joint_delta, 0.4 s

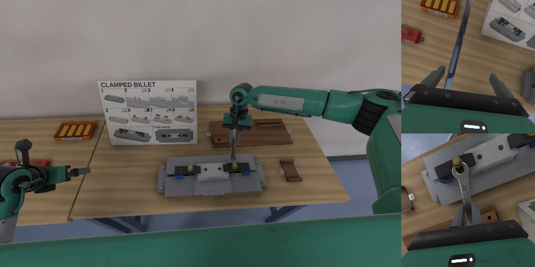R joints 77 37 -97 92 -83 84 -114, 537 -175 952, -33 6 -94, 21 98 -1, 17. L joints -19 34 24 137 -143 91 13, 410 430 1003, 51 3 -86, 6 -100 0, 110. Torso joints 759. Base. Head -4 52. Camera 129 -5 1543, 61 -4 -79, -7 -100 0

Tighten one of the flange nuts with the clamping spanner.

R498508499518500500507483 B500500500 E501500
